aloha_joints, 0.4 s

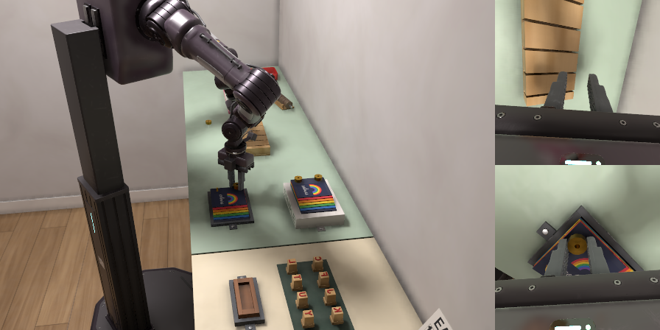R joints 30 66 -84 115 -48 -39 102, 244 -250 45, 0 0 -100, 35 -94 0, 25. L joints 73 14 -113 90 -46 -45 41, 496 -14 125, 52 -7 -85, 76 -41 50, 28. Torso joints 945. Base. Camera -513 -1357 913, 51 70 -51, 80 -59 -2
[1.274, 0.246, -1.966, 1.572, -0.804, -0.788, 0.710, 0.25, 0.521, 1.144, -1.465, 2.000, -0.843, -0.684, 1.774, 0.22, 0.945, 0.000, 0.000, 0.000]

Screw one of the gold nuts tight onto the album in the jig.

[1.274, 0.246, -1.966, 1.571, -0.804, -0.788, 0.710, 0.25, 0.391, 1.132, -1.312, 1.994, -0.870, -0.709, 2.634, 0.00, 0.945, 0.000, 0.000, 0.000]
